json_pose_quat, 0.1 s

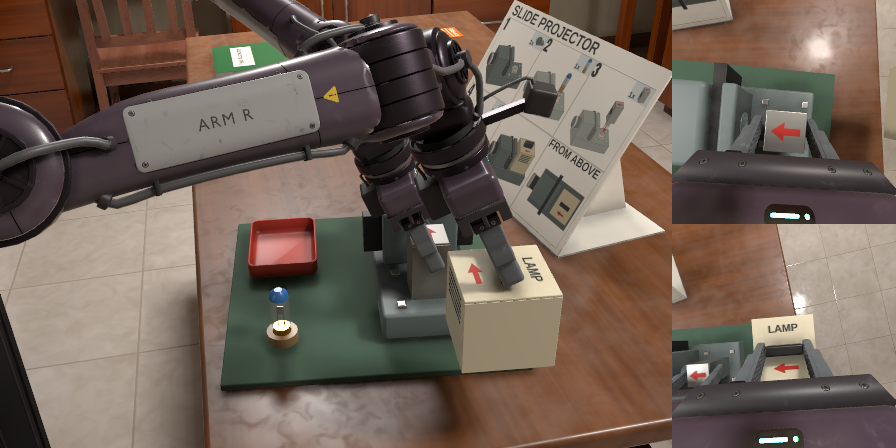R 561 -171 221, 41 0 -91, 0 -100 0, 49. L 519 10 119, 39 0 -92, 0 -100 0, 57. Base. Camera 383 -789 639, 2 86 -51, 100 -5 -4
{"right": {"position": [0.561, -0.171, 0.221], "rotation": [0.001, -0.978, -0.002, -0.209], "gripper": 0.049}, "left": {"position": [0.519, 0.010, 0.119], "rotation": [0.001, -0.980, -0.001, -0.198], "gripper": 0.057}, "base": [0.000, 0.000, 0.000]}

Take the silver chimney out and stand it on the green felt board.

{"right": {"position": [0.561, -0.171, 0.222], "gripper": 0.039}, "left": {"rotation": [0.002, -0.980, -0.001, -0.197], "gripper": 0.052}}
